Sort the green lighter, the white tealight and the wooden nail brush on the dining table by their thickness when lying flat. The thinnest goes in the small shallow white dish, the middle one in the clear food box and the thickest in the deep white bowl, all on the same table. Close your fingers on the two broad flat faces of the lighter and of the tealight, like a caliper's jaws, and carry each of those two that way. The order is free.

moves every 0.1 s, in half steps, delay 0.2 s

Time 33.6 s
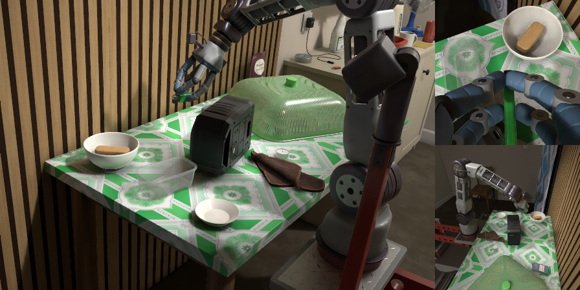C526 R490615555447579469449500586000t518493646i518506646m482513647r482490647e584536508

R520502393498476501500
R524512393498476501500i500496498
R527520397498474499500
R530532402499474498500
R534542405500474500500
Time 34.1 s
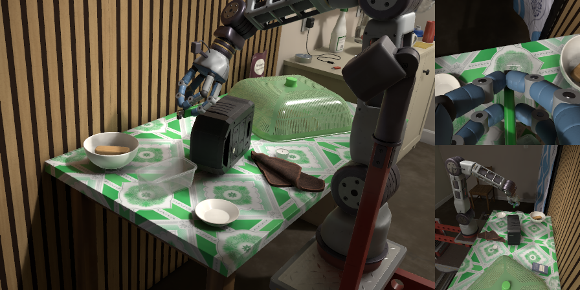C526 R495614526455579458431499572000t518493646i518506646m482513647r482490647e593534497

R538554412500474500500
R538564423498474501500
R539574433498474499500
R539580441500474500500
R538584452500476500500
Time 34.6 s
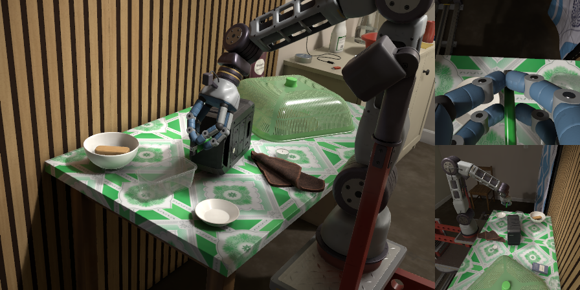C526 R504626502466579449416500555000t518492646i518505646m482513647r482490647e598533493

R537580462500478500500
R528564475499484498500i500497498
R518540484499488498500
R509520493i500497499
hold
